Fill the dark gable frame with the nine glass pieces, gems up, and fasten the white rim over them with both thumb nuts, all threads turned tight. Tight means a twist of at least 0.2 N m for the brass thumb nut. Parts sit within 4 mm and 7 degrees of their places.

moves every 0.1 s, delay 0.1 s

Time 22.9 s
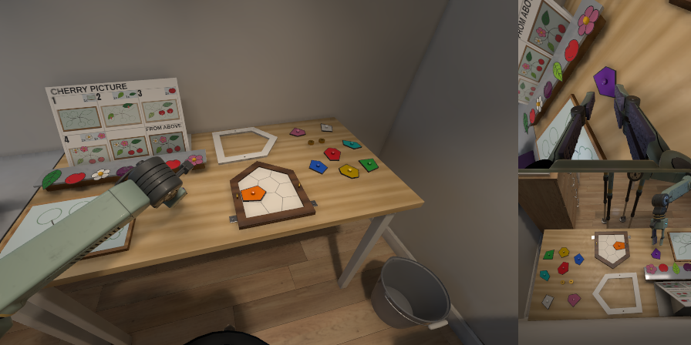C541 R437615357472576558574556462032e404579247

hold
R498501505496498497500
R497501511492497494500
R495501516488495491500
R495501517484494488500e505493538
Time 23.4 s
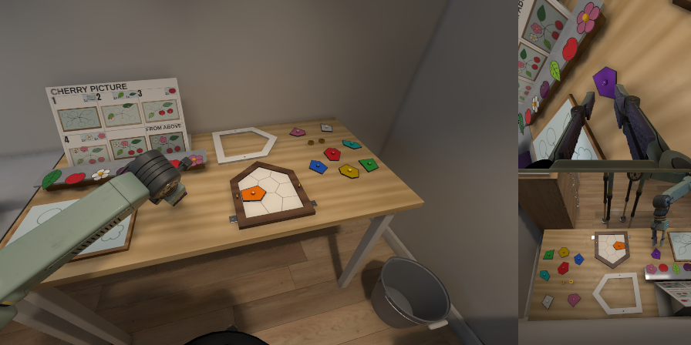C541 R436616360474581553577550461032e404577251

R495502518481492486500
R496505517479491486500
R496508516479491487500
R496511515479492488500
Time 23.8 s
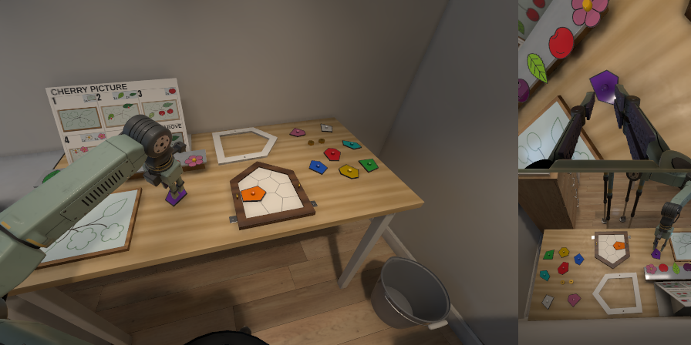C541 R434617367486595528588525460032e407574268

R497515510483493491500
R499517505487494493500
R499516502493496497500
R499513500498499499475
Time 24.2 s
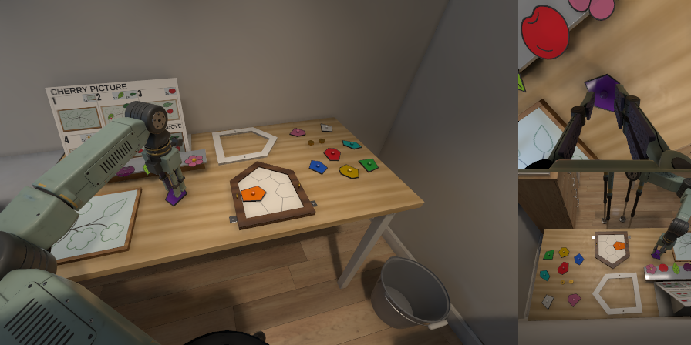C541 R433623371499600502594501466032e412575283

R500507500
hold
hold
hold
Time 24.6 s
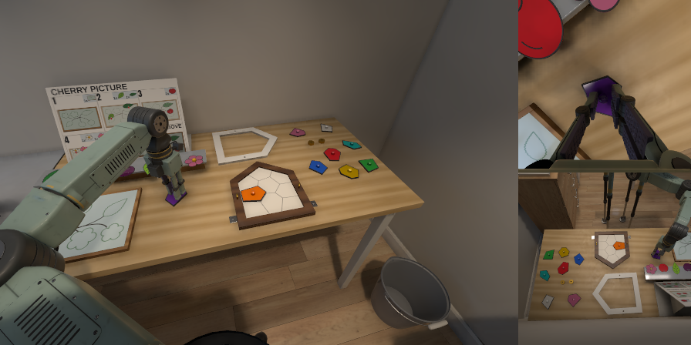C541 R433626371500600500594500467018e413576284

hold
hold
hold
R500489500
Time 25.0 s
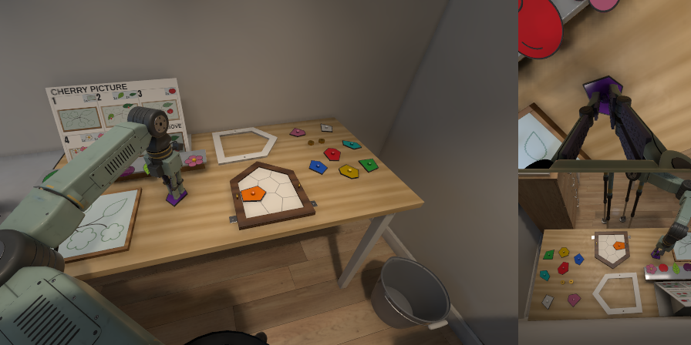C541 R433626371500600500594500467014e413576284

R503478501500502500500
R515470503500506500500
R530471506500511500500
R544480509500515500500e513479520
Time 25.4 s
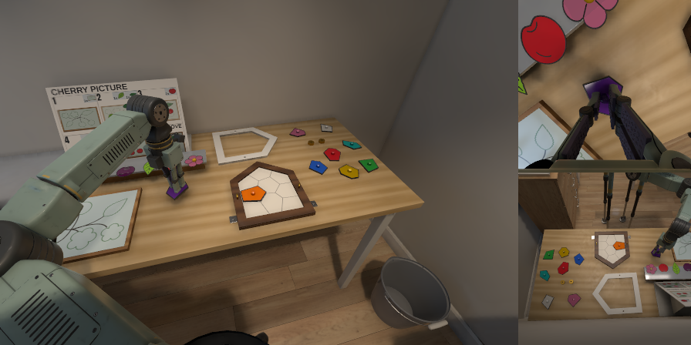C541 R437617372501600501592500462014e413572285

R552491511500517500500e516482524
R556497512500519500500
R557499512500520500500
R555500512500519500500
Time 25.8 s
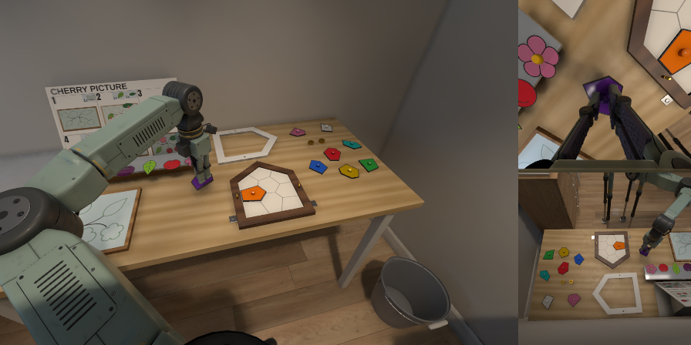C541 R458613377500600500580500440013e420566294

R557500512500519499500
R556501512500518499500
R553503512500517499500
R543511509501514500500
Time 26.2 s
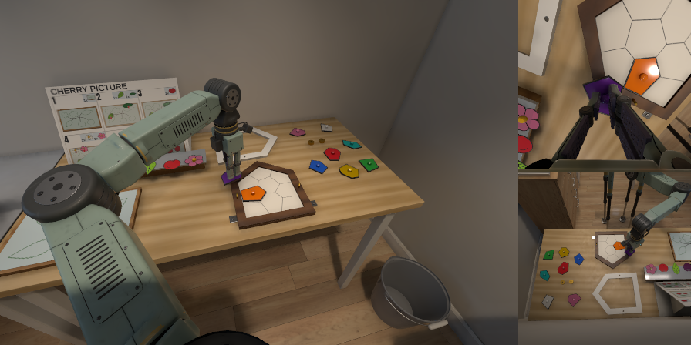C541 R481613382500600500561500421013e429565306

R530518506501509500500
R515520503500505499500
R505515501500502499500
R500508500
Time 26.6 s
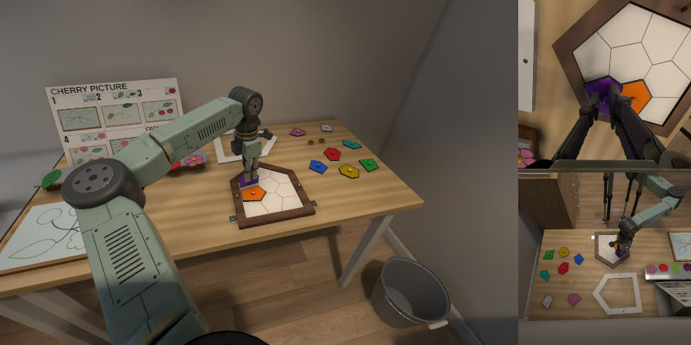C541 R492620384501600500551499414013e436568313

R499502500
hold
hold
R501501501500500501500
R503501502
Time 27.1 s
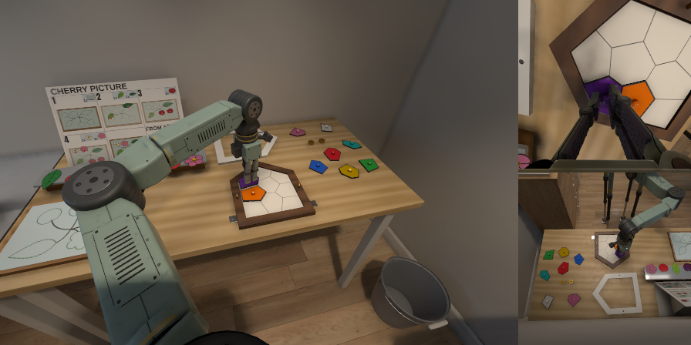C541 R492621384501600500551500414014e436569313

R503502502500499501500
R501502501
R500503500500500500500
R500503500
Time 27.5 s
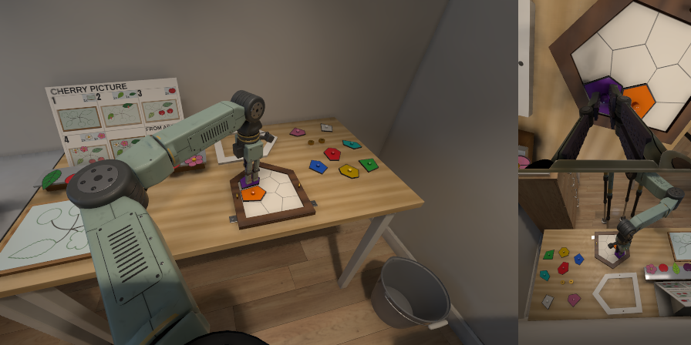C541 R493622385500600500552500414014e437569314

R498503499
R496502498
R497501498
hold
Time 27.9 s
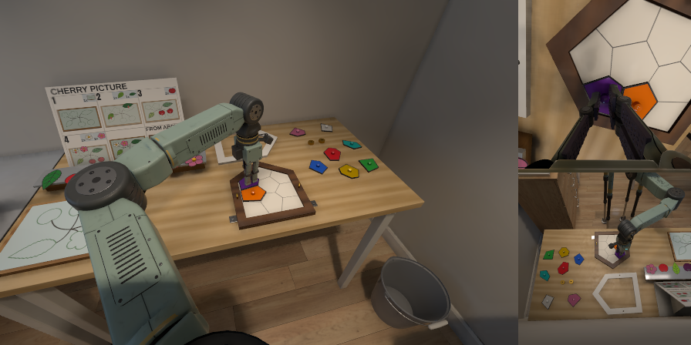C541 R492623384500600500551500414014e436570314

hold
R499500500
R499500500500500500518
hold
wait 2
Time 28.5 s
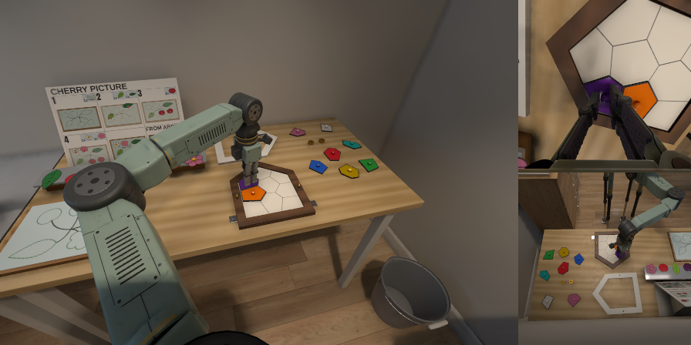C541 R492623384500600500551500414018e436570313

hold
hold
hold
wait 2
R500499499500500500475
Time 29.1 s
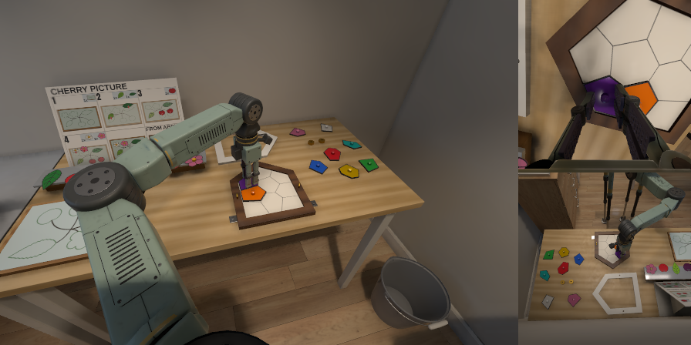C541 R492623384500600500551500414032e436570313

hold
hold
hold
hold
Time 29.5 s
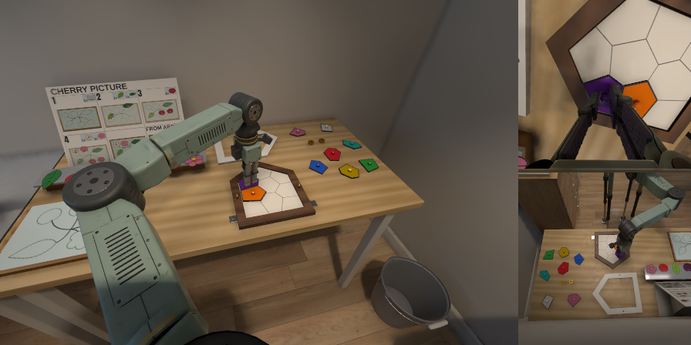C541 R492623384500600500551500414014e436570313

hold
hold
hold
R500501500500499500500
R499501500
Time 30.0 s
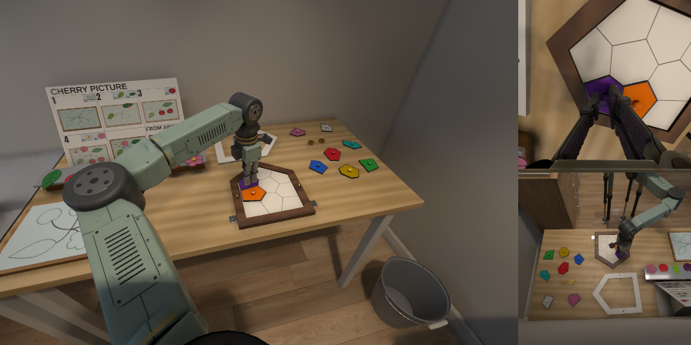C541 R492623384500600500552500414013e436570313

R499501500500499500500
hold
hold
R500501500500500500519
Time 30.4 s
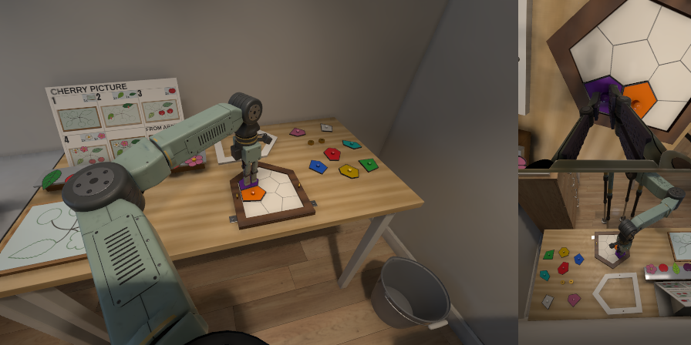C541 R492623384500600500553500415013e436570313

hold
hold
R500500500
hold
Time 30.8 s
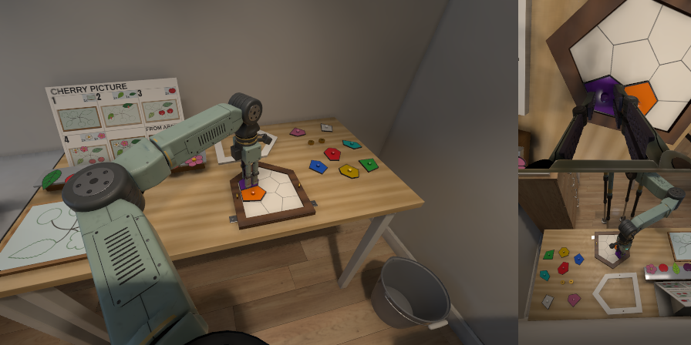C541 R492623384500600500553500415032e435570313

hold
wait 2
R500489499
R501479496
R506476482
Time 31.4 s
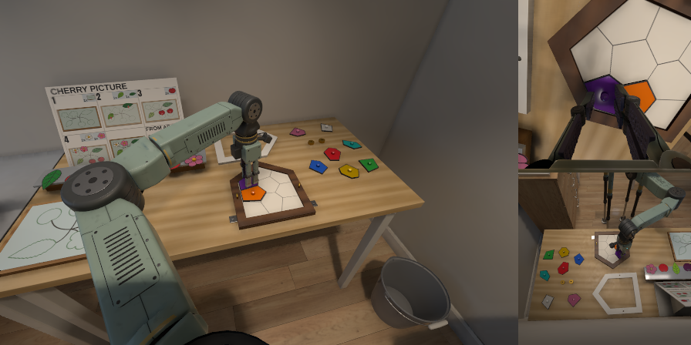C541 R492621383500600500553500415032e436569313

R511484468
R511502467
R508517475
R504522487e494515497
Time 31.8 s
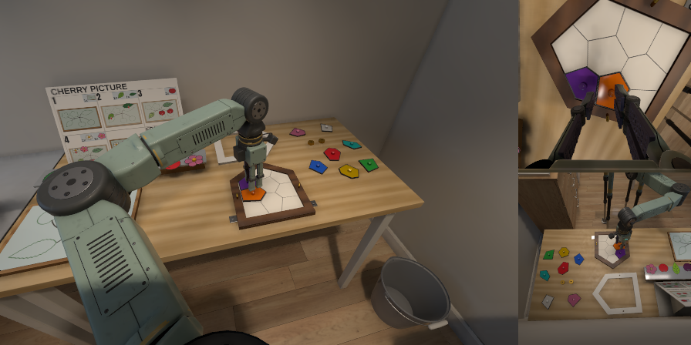C541 R495617372500600501552501415032e432566309

R502517495499500500475e498512500
R501509499
R500503500
hold
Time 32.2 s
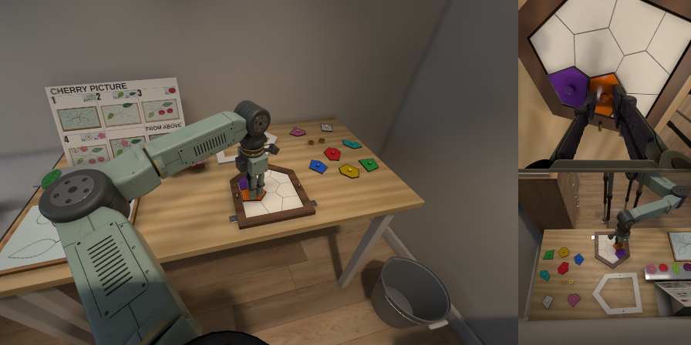C541 R496623370500600500553500415021e430570308

hold
hold
hold
hold
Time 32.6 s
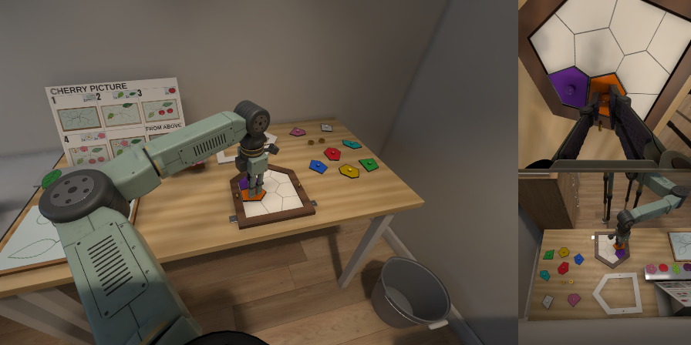C541 R496623370500600500553500415013e430570308

R500500499
R499500499
hold
R499500499
hold
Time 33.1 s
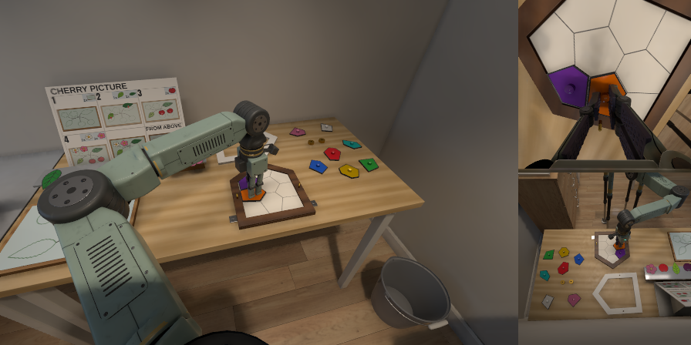C541 R496623370500600500553500415013e430570308

hold
hold
R499500500500500500519
hold
hold
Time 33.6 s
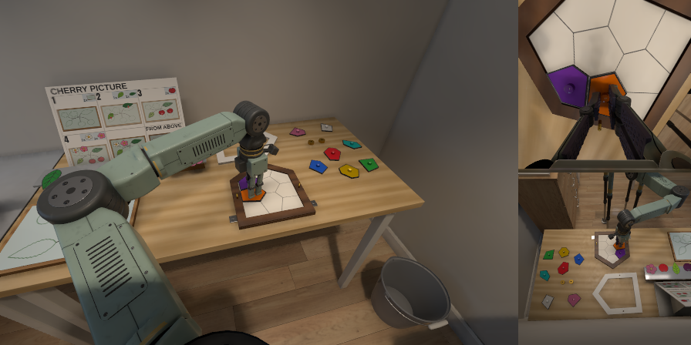C541 R496623369500600500553500415014e430570308

hold
hold
hold
hold
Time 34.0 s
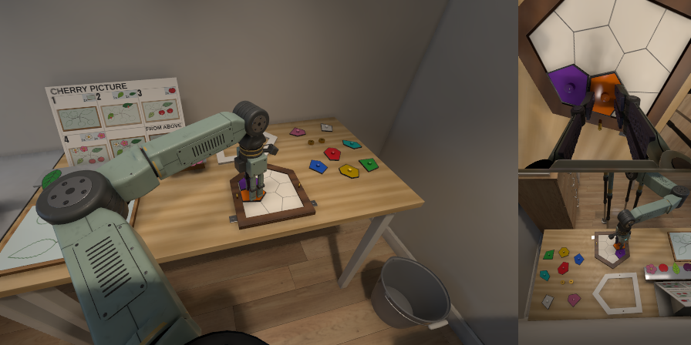C541 R495623369500600500553500415032e430570308

hold
R501489501501499500500
R504478502503498499500
R516471506507494497500
R530472512511489495500
R544480518514486492500
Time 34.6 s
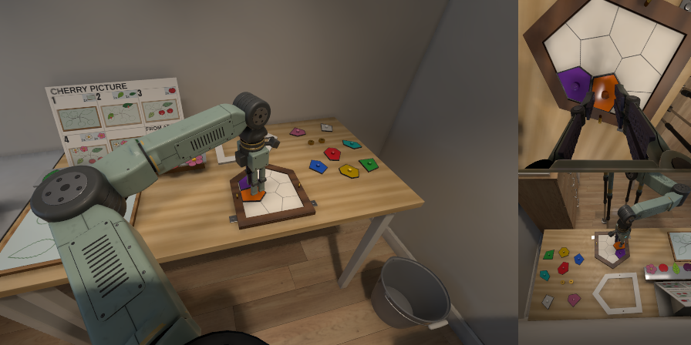C541 R498616371502600505556503417032e430566308

R550491521516484490500
R555497522518482488500
R555499523518482486500e517508516
R556500522518483485500e518513517
